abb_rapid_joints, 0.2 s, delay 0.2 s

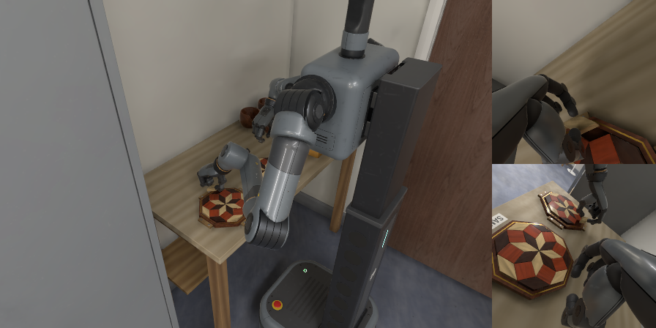R joints 24 65 -51 127 77 -50 -32, 408 -110 94, 0 1 -100, 8 100 1, 13, tips 17 26 108, 26 67 109, 6 44 75, -13 40 67. L joints -15 43 -38 126 -11 -66 63, 407 207 41, 1 1 -100, -99 -15 -1, 9, tips 17 -28 108, 25 -61 109, 6 -45 64, -13 -42 57. Torso joints 753. Base. Camera -315 878 868, 52 -62 -59, -77 -64 -1
T_ROB_R: MoveAbsJ [24.3,65.5,-51.1,127.1,76.6,-50.5,-32.3], vmax, fine, tool0;
T_ROB_R: g_MoveTo 12.9;
T_ROB_R: Set_thumb [17.0,25.8,108.0];
T_ROB_R: Set_index [25.7,66.5,109.0];
T_ROB_R: Set_middle [5.6,43.9,74.8];
T_ROB_R: Set_ring [-13.1,39.8,66.9];
T_ROB_L: MoveAbsJ [-15.0,43.2,-38.3,125.9,-11.5,-65.7,63.5], vmax, fine, tool0;
T_ROB_L: g_MoveTo 8.6;
T_ROB_L: Set_thumb [16.9,-28.2,107.8];
T_ROB_L: Set_index [25.3,-61.5,109.4];
T_ROB_L: Set_middle [5.6,-45.0,63.6];
T_ROB_L: Set_ring [-13.5,-42.2,56.8];
Set_torso [752.6];
Set_base [0.0,0.0,0.0];

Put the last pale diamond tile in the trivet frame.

T_ROB_R: g_MoveTo 12.8;
T_ROB_R: Set_thumb [16.9,26.0,108.0];
T_ROB_R: Set_index [25.4,66.0,109.0];
T_ROB_R: Set_middle [5.6,43.9,74.9];
T_ROB_R: Set_ring [-13.3,39.8,66.2];
T_ROB_L: MoveAbsJ [-16.2,43.8,-38.9,126.3,-12.1,-64.2,63.0], vmax, fine, tool0;
T_ROB_L: g_MoveTo 0.0;
T_ROB_L: Set_thumb [18.2,-36.0,104.6];
T_ROB_L: Set_index [24.3,-53.8,105.6];
T_ROB_L: Set_ring [-13.3,-41.4,57.2];
